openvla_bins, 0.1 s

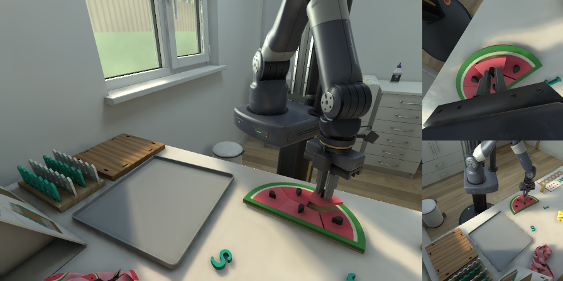R 276 123 526, 4 90 43, 47 36 -81, 12. Base. Camera 1209, -4 -90 -44

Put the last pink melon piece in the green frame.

128 130 129 128 128 128 1 128 128 128
